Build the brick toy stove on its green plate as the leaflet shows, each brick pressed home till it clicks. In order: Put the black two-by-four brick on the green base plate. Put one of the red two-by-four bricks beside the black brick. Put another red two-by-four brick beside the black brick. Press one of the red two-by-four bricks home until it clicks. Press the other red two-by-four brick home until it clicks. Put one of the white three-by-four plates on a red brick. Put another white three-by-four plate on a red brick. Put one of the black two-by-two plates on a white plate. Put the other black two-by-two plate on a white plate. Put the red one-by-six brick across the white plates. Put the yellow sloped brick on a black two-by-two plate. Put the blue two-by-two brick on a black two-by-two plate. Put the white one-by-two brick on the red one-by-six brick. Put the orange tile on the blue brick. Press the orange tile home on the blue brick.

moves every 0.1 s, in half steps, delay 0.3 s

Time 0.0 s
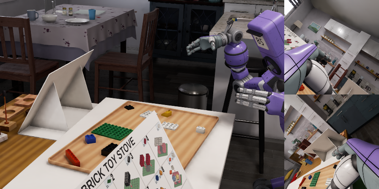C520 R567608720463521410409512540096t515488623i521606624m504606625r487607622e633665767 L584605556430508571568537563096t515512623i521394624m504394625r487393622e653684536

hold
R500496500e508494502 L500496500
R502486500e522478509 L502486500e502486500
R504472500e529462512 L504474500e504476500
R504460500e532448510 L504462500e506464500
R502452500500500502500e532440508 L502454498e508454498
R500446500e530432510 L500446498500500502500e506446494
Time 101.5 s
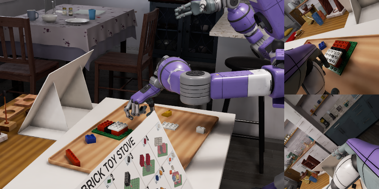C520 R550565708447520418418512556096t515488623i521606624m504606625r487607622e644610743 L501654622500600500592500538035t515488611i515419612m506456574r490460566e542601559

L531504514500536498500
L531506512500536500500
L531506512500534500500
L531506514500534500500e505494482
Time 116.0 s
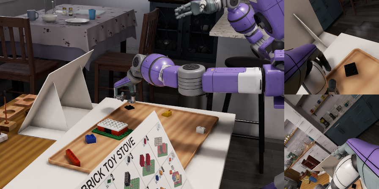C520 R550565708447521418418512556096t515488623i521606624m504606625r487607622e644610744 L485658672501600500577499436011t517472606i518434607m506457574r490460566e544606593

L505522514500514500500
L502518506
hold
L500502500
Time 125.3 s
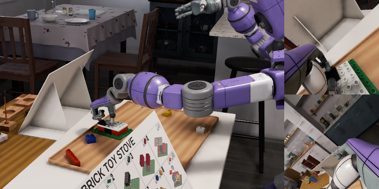C520 R550565708447520418418512556096t515488623i521606624m504606625r487607622e644610744 L466660619496600504585505447010t518470604i518436605m506455562r490457556e544609554

hold
L500514498t500505503i499496503m500502512r500503510
L500510500t500499501i500501501m500502511r500503509
L500504500t500498501i500506499m500501506r500501505
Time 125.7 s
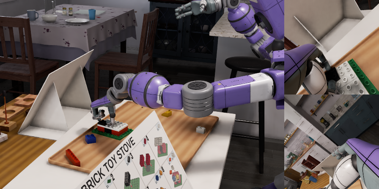C520 R550565708447520418418512556096t515488623i521606624m504606625r487607622e644610744 L466660619496600504585505447017t517475605i518432605m506455562r490457556e544609554

L500498500t501497500i501506498m500499498r500499498
L500492502t500501501i500499500m500500502r500500502
L500488502t500501501e498490500
L500484500t500501501e498486498
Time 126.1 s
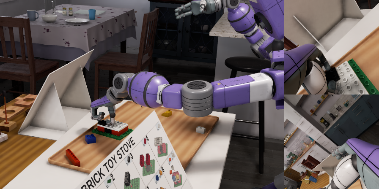C520 R550565708447520418418512556096t515488623i521606624m504606625r487607622e644610744 L466660619497600503585504447016t517474605i517432607m506457572r490459564e544609555

L500482500
L500478500
L500480500
L500490500
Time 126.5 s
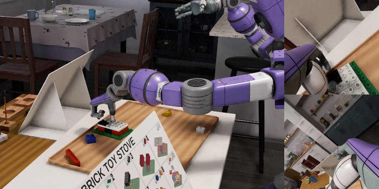C520 R550565708447520418418512556096t515488623i521606624m504606625r487607622e644610744 L466657619497600503585504447017t517475606i517430607m506457574r490460566e543607554

hold
L500500500
hold
L506496498t500498500i500502501
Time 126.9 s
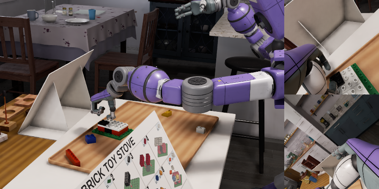C520 R550565708447520418418512556096t515488623i521606624m504606625r487607622e644610744 L466654619497600503585504447017t517476607i517430607m506457574r490460566e543606554

L516490497500502500500t500497499i500502500m500500499r500500499
L534488494500506500500t500498500m500499500r501500500
L555492491500508498500t500499499i500502499m500499500r500500499
L573502488498510498500t501496498i501505498m500500498r500500498
L587508489498514498500t500501500i500501500m500501500r499500500e525498439
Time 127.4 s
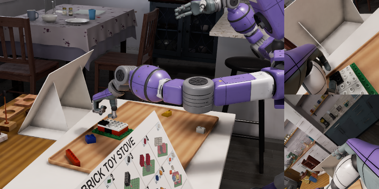C520 R549565708447520418418512556096t515488623i521606624m504606625r487607622e644610744 L468652619497600503584505446014t517474606i517432608m506457574r490460566e544605552

L593514487498516498500t500498500i500503500m500500499r499500500e527498441
L593518485498514498500t500501501i500499501m500500501r500500502e531504444
L593526485498514496500t500498500i500502500r501500500e531504450
L591530487498514496500t500501501i500499501r501500501
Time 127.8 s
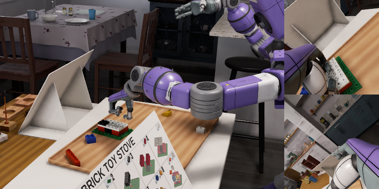C520 R550565708447520417418512556096t515488623i521606624m504606625r487607622e644610744 L485653616498600502579503439011t517472605i518435607m506457573r490460565e548605540

L581534489498512498500m500500501
L561536491498510498500
L538532494498506498500
L516524497
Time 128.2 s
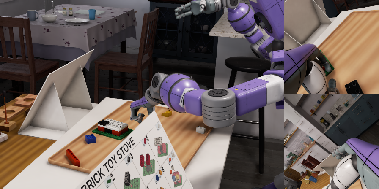C520 R550565708447520417418512556096t515488623i521606624m504606625r487607622e644610744 L506659613499600501572502431011t517471606i518435608m506457574r490460566e555606529

L502514500
hold
hold
hold
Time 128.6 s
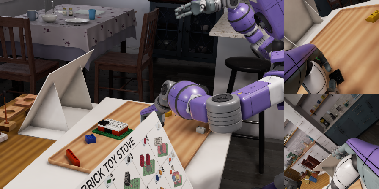C520 R550565708447520418418512556096t515488623i521606624m504606625r487607622e644610744 L513665611499600500570501428012t517472607i518434608m506457574r490460566e559608525

L502504500500502498500
L502508502
L502510500
L500510500
L500508500
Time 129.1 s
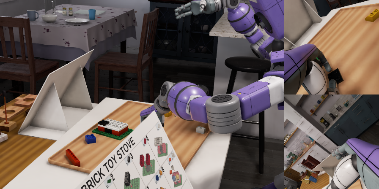C520 R550565708447520418418512556096t515488623i521606624m504606625r487607622e644610744 L513666612500600500569500428012t517472607i518434608m506457574r490460566e559609525

hold
hold
Lt500495500i500504501
hold
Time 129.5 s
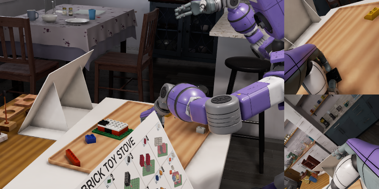C520 R550565708447520418418512556096t515488623i521606624m504606625r487607622e644610744 L513667612500600501569500428012t517472607i518435607m506457574r490460566e558609525

L500502498t500497500i500505501
L500502498t500500499i500501500
Lt501496497i501504497m500500498r500500498
Lt501492496i501507496m500500497r500500497
L500496498t501491496i502508496m500500497
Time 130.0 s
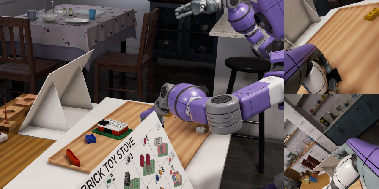C520 R550565708447520418418512556096t515488623i521606624m504606625r487607622e644610744 L513667612500600501569500427008t517470608i518438608m506457574r490460566e558609525

L500490500t500493497i501506498m500500497r500500497
L500478500t500496498i500504498m500500497r500500497
L500470500i500505498m500500497
L500470502m500500497r500500497
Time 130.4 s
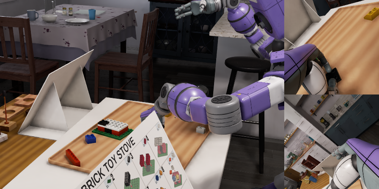C520 R550565708447520418418512556096t515488623i521606624m504606625r487607622e644610744 L513667612501600500569500428008t518470607i518438607m506457571r490460563e559609525

L500478502m500500497
L500486500m500500497r500499497
hold
L500500500m500499498
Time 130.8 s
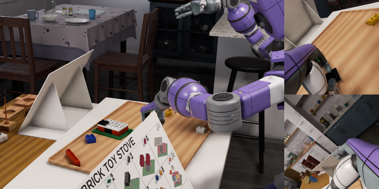C520 R550565708447520418418512556096t515488623i521606624m504606625r487607622e644610744 L513661612500600500569500428007t518469607i518438608m507456567r491460560e559607525

Li501505498r499499499
L498500500
L490492499500498500500
L480482501500496500500
L462480500502492500500e489484509
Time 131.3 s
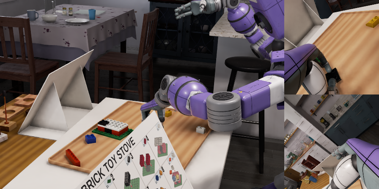C520 R550565708447520418418512556096t515488623i521606624m504606625r487607622e644610744 L513660612501600500569500428008t518469607i518438608m507456564r490458557e559607525

L442480497502488502500e485488517
L428482496502484502500e483496523
L418484497504482502500e478498531
L412490497504482502500r500499500
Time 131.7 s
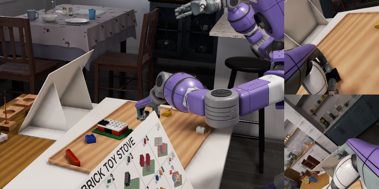C520 R550565708447521418418512556096t515488623i521606624m504606625r487607622e644610744 L506656612500600501572501431008t518469607i518438608m507455564r490458557e557605526

L416496497502482502500t500495498i501506497m500500499r500499499
L432506496502486502500t500494497i501507496
L450516497502490504500t500493497i501508496
L476520499t501492496i502509496
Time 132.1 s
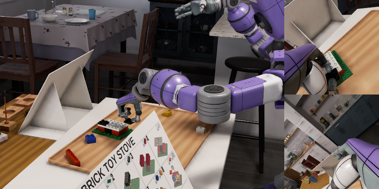C520 R549565708447521418418512556096t515488623i521606624m504606625r487607622e644610744 L488654611499600503581502441008t518469607i518438608m507455564r489457557e552605533

L492516500500498502500t500493497i501508497
L500508500t500496498i501505498m500499499
Lm500499500
hold
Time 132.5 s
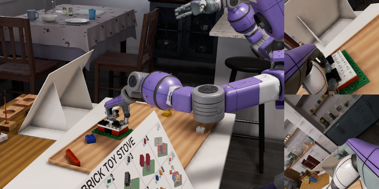C520 R549565708447521418418512556096t515488623i521606624m504606625r487607622e644610744 L479657611498600504584504446008t518469607i518438608m507455563r489457556e550607538

Lm500500501
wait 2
L500502498500498500500
L500504498
L500506500
L500506500
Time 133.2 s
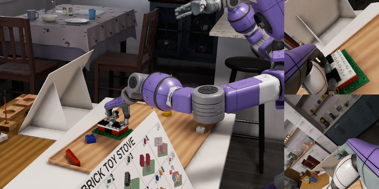C520 R550565708447520418418512556096t515488623i521606624m504606625r487607622e644610744 L479657611497600504584504446008t517469607i518438608m507455563r489457556e550607538

L500506500
hold
Li501506497
Lt500495497
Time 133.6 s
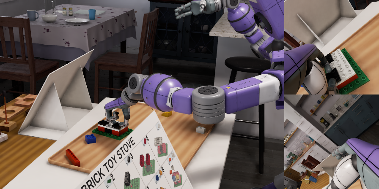C520 R550565708447520418418512556096t515488623i521606624m504606625r487607622e644610744 L479658611497600504585504447008t517469607i518438608m507455563r489457556e550607538

Lt500494497i501508496
L500504500t501492496i502509495m500500499
L502508500t501491496i502510495
L502512500
L502516500
L502520498
L502522498
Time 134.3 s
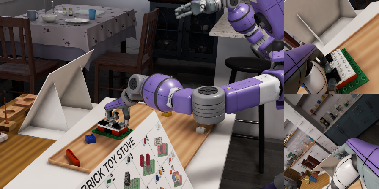C520 R550565708447520418418512556096t515488623i521606624m504606625r487607622e644610744 L479658611497600504585505447008t517469607i518438608m507455563r489457556e550608538

L504520498
hold
L502520500
hold
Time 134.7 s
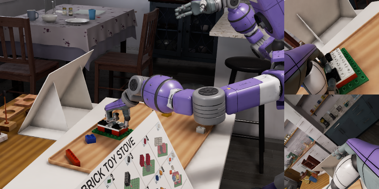C520 R550565708447520418418512556096t515488623i521606624m504606625r487607622e644610744 L480659611497600505585505447008t517469606i518437608m507455563r489457556e550608538

hold
Lt500494498i501508497
Lt500498499i500503499
Lt500501500i500499500
Lt500502500i500499500
Lt500503501i500498501
Lt500504501i500497501
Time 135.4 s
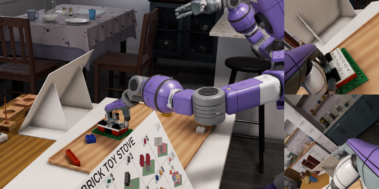C520 R550565708447520418418512556096t515488623i521606624m504606625r487607622e644610744 L480659611497600505585505447008t517469606i518437607m507455563r489457556e550608538

Lt499506502i499494502m500501502r500501502
Lt499507503i498493502m500501505r500501505
Lt499508504i498492503m500500506r501503506
Li498492503m500500506r500502506
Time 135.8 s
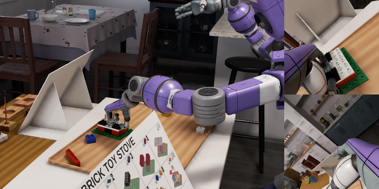C520 R550565708447520418418512556096t515488623i521606624m504606625r487607622e644610744 L480660611497600505585505447010t517470604i518436606m507455563r489457556e550608538

Lt501507503m500500506r500501505
L502514498t501506504i500499501m500501505
L502512498t501507504r500500502
L500506498t501505503i500501500
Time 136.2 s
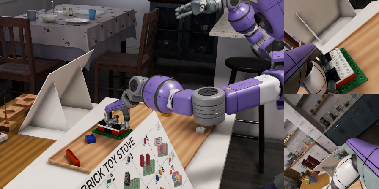C520 R550565708447520418418512556096t515488623i521606624m504606625r487607622e644610744 L480660611497600505585505447017t516474604i517429608m507456570r490460563e550608538

L500500500t500498500i500501501
L500494500t500495499i500502501
L500488500i500502500
L500484500t500498499
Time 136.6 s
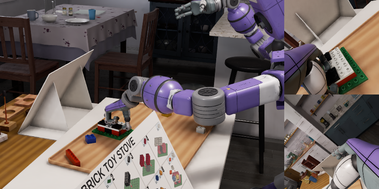C520 R550565708447520418418512556096t515488623i521606624m504606625r487607622e644610744 L480660611497600504585505447023t517480608i517429608m507457574r490460566e550609538

L500480500t500499499e498484500
L500470500
L500462500
L500474500
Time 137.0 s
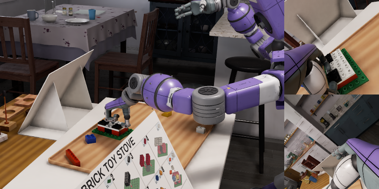C520 R550565708447520418418512556096t515488623i521606624m504606625r487607622e644610744 L480657611497600504585504447017t517476607i517431608m507457574r490460566e550608538

hold
hold
hold
Lt500501501i500499502
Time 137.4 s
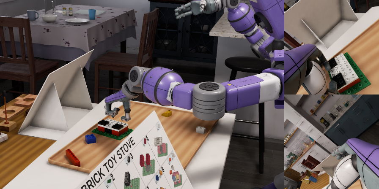C520 R550565708447520418418512556096t515488623i521606624m504606625r487607622e644610744 L480651611497600504585504447017t517475606i517431608m507457574r490460566e550604538

Lt501506509i499492510
Lt502519516i498478516
Lt499528516i498471513
Lt498529507i500477505
Lt498517501i501488500
Lt498509498i500494499
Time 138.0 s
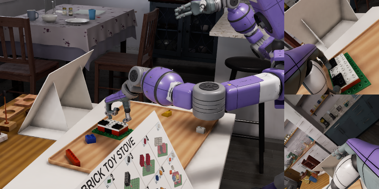C520 R550565708447520418418512556096t515488623i521606624m504606625r487607622e644610744 L480651611497600504585504447038t518488620i515414623m507457574r490460566e550604538

Li500497499
hold
L498496496500498500500t500493501i500506501
L493488490500494500500t500488502i500512502
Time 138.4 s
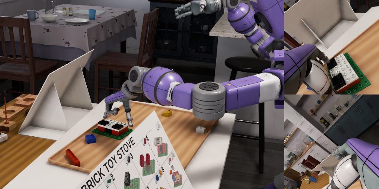C520 R550565708447520418418512556096t515488623i521606624m504606625r487607622e644610744 L480652611497600504585504447071t515511623i515395624m507457574r490460566e550604538

L485484479500488500500t500488501i500512501
L480486469498480498500t500488500i500513500
L474490458498476498500t500490500i500512500
L469492452498470500500t500489500i500512500
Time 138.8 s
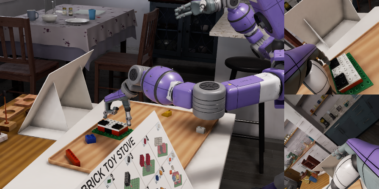C520 R550565708447520418418512556096t515488623i521606624m504606625r487607622e644610744 L479650609497600504586504450058t515503625i515404625m507457574r490460566e550604538

L465494448498468500500t500488500i500512500
L465498446498468500500t500490500i500511500
L465500446500468500500t500491500i500505500e498494502
L465502446500468500500t500501500i500501500e496490504
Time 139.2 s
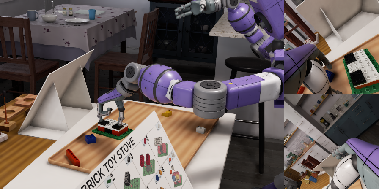C520 R550565708447520418418512556096t515488623i521606624m504606625r487607622e644610744 L472648600498600502595503468037t515490625i515419625m507457574r490460566e550603537

L465502448498468500500t500497499i500506499
L465504446498466498500t500499500i500502500
L465506448498468498500t500497500i500502500
L465508446498468500500t500490499i501507499m500500498r500500498
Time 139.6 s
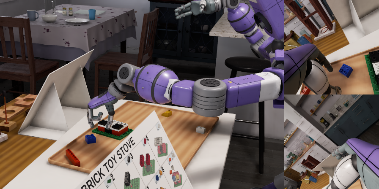C520 R549565708447521418418512556096t515488623i521606624m504606625r487607622e644610744 L465648588498600502600502492026t515482625i515426625m507457574r490460566e550601537

L467510448498468500500t500499500i500501500m500500501r500500501
L467510448498468500500t499500500i500498500r500500501
L465512448500468500500
L465516446500468498500t500501500
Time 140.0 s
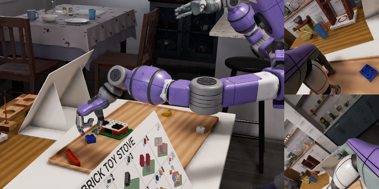C520 R550565708447521418418512556096t515488623i521606624m504606625r487607622e644610744 L457649576499600501599501517016t515476624i516433625m507457573r490460565e548601541

L467522450498470498500
L472526462498476500500
L483524477498486502500
L495520490
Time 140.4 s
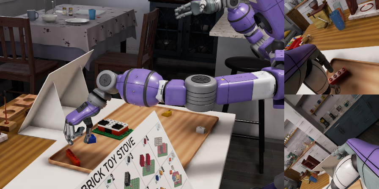C520 R550565708447521418418512556096t515488623i521606624m504606625r487607622e644610744 L449652564501600501592499540020t515478624i515429625m507457575r490460566e545602549

L498512496
L500504500500500500500
L500500502
hold
